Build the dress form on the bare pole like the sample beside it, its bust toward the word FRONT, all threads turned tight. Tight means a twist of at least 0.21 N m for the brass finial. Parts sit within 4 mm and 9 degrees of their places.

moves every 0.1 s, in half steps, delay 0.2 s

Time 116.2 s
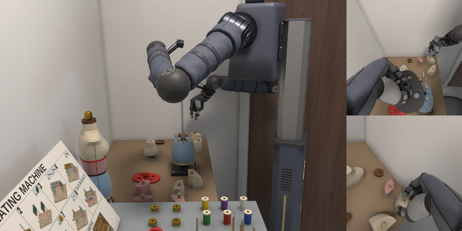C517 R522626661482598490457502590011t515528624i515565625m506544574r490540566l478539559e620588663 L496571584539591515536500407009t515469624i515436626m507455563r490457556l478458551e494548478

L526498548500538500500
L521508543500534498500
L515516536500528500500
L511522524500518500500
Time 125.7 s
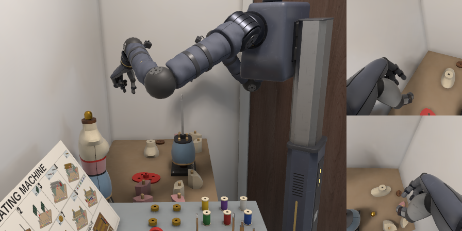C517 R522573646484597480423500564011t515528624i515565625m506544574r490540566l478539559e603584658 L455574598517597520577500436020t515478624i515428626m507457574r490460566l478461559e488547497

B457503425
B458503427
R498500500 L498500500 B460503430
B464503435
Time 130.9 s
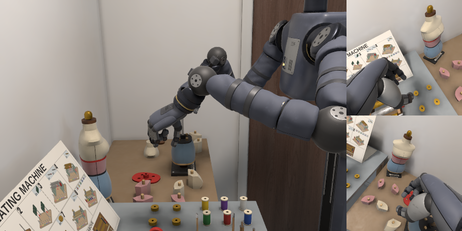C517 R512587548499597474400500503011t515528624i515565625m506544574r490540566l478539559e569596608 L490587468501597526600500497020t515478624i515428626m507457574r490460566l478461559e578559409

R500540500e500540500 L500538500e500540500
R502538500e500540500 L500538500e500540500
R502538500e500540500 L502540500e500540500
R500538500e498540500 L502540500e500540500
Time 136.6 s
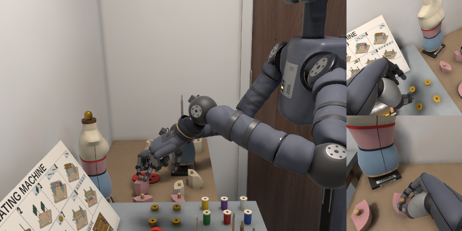C517 R465645544477584451410500543000t515537624i516559625m507544566r490540558l479540553e565613603 L490603468501597526600500497020t515478624i515428626m507457574r490460566l478461559e578577409

R487402524500492500500m500501498r499501499l500501499e467466534
R486400526498492500500e468464528
R486400528498494500500
R488402531500494500500r500502499
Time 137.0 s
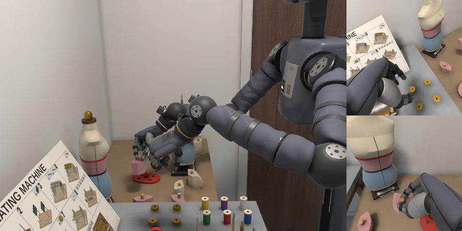C517 R462624549479584450408500538000t515537624i516559625m507545563r490541557l478541551e558605611 L490603468501597526600500497020t515478624i515428626m507457574r490460566l478461559e578577409

R491404535500494498500
R500410546500494500500
R510424560500494500500
R527450574500494500500
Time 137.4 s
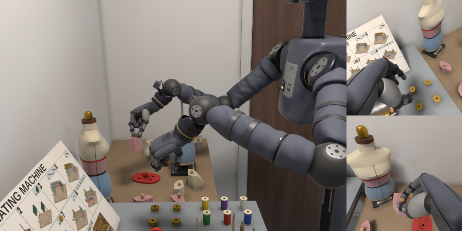C517 R460602556481584449406500534000t515537624i516559625m507545563r490543556l478542551e552597616 L490603468501597526600500497020t515478624i515428626m507457574r490460566l478461559e578577409

R539474586500492500500
R549500587500492500500e552502577
R553516586500494500500
R554524584500494500500
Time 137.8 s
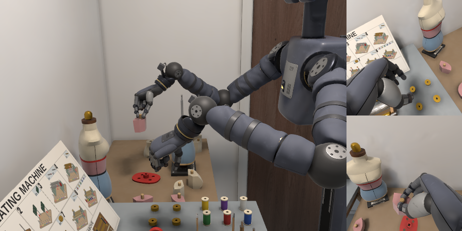C517 R467593573484584448404500530000t515537624i516559625m507545563r490543556l478542551e559596630 L490603468501597526600500497020t515478624i515428626m507457574r490460566l478461559e578577409

R554528584500494498500
R554528584500494498500
R556528582500492500500
R559530574500492500500
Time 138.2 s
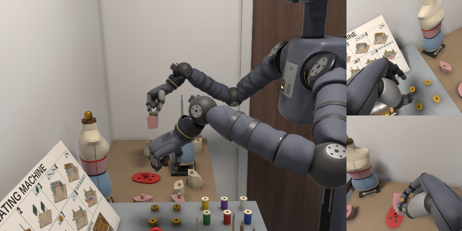C517 R479599592486584448403500526000t515537624i516559625m507545563r490543556l478542551e575596645 L490603468501597526600500497020t515478624i515428626m507457574r490460566l478461559e578577409

R560530562500494500500
R559528540
R555526515
R539520497
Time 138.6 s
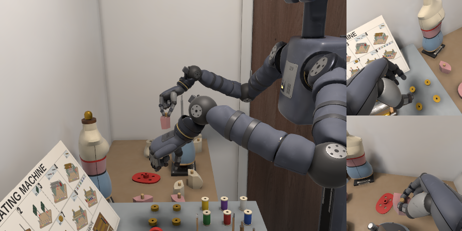C517 R492605607488584447402500521000t515537624i516559625m507545563r490543556l478542551e594594656 L490603468501597526600500497020t515478624i515428626m507457574r490460566l478461559e578577409

R524514489
R511506489
hold
R500500500
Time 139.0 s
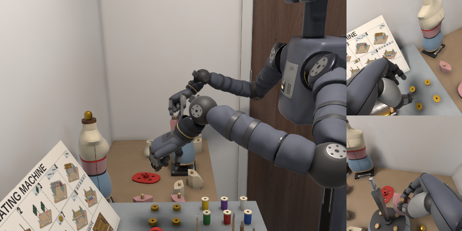C517 R500609606489584447402500521000t515537624i516559625m507545563r490543556l478542551e600594657 L490603468501597526600500497020t515478624i515428626m507457574r490460566l478461559e578577409

hold
hold
R504502497500502500500
R509506493500506500500
R511508493500508500500
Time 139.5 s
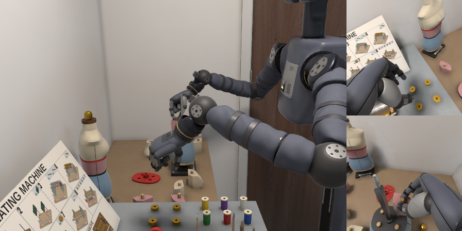C517 R500609606488584447402500521000t515537624i516559625m507545563r490543556l478542551e601595657 L490603468501597526600500497020t515478624i515428626m507457574r490460566l478461559e578577409

R509506493500506500500
R504504497500504500500t502509497
R502502498
hold
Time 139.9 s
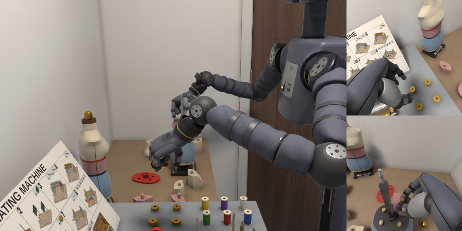C517 R502610604486584448403500526000t515537624i516559625m507545563r490543556l478542551e603596656 L490603468501597526600500497020t515478624i515428626m507457574r490460566l478461559e578577409

hold
R500500500500498500500
R500502500
R500506500500498502500
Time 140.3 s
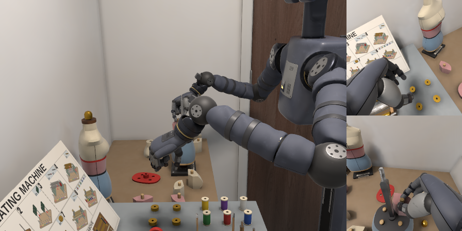C517 R502611604486584448403500526000t515537624i516559625m507545563r490543556l478542551e603596656 L490603468501597526600500497020t515478624i515428626m507457574r490460566l478461559e578577409

R502508500
R502510500
R500510500
R500512498
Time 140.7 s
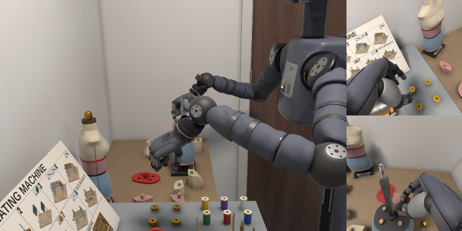C517 R502612604486584447403499525000t515537624i516559625m507545563r490543556l478542551e604597655 L490603468501597526600500497020t515478624i515428626m507457574r490460566l478461559e578577409

R500512498
hold
hold
hold
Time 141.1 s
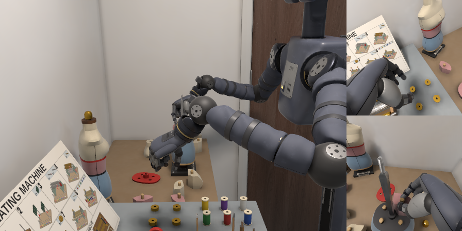C517 R502614604486584447403499525000t516537624i516559625m507545563r490543556l478542551e604597655 L490603468501597526600500497020t515478624i515428626m507457574r490460566l478461559e578577409

Rt501504499i501495499
Rt499500500i500499500
Rt500498500i500502500
Rt500497500i499503500
Rt500496500i499504500
Rt500494500i500505500m500500502r500499502l500499501
Rt500493500i500503500m500501504r500497503l500500503
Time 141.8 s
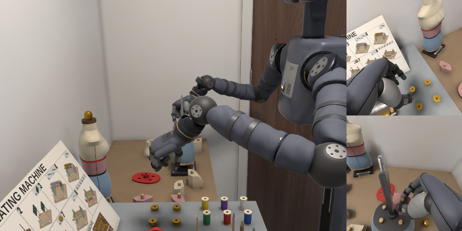C517 R502614604486584447403499525004t516535624i515561626m507545563r490543556l478542551e604597655 L490603468501597526600500497020t515478624i515428626m507457574r490460566l478461559e578577409

Rt499494500m500500505r500499505l501498505
Rt500498500m499498508r500499503l500499503
Rt500501500m499498506r500501505l501498504
R500496500r500499505
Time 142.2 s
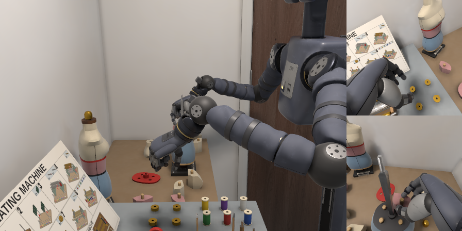C517 R502614604486584447403499525013t515528624i515565626m507545567r490541560l478540555e604597655 L490603468501597526600500497020t515478624i515428626m507457574r490460566l478461559e578577409

R500492500m500500502r500499505l501499503
R500486500m500500502
R500480500l500500502
R500480500
